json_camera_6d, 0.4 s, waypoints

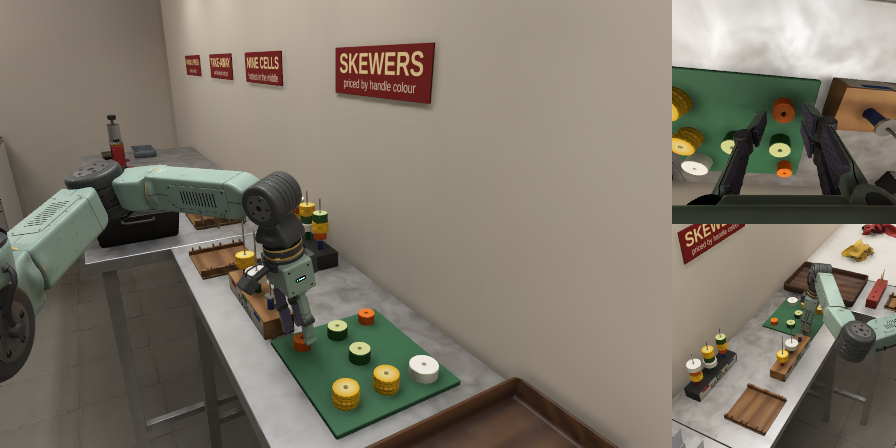R -62 180 766, 14 89 44, -56 -30 77, 44. Camera 489, 0 -94 -35
{"arm": {"position": [-0.062, 0.180, 0.766], "rotation": [-0.818, 0.353, -0.455, -0.559, -0.296, 0.775], "gripper": 0.044}}

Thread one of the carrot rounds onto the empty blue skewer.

{"arm": {"position": [-0.061, 0.197, 0.773], "rotation": [-0.818, 0.351, -0.456, -0.559, -0.295, 0.775], "gripper": 0.044}}
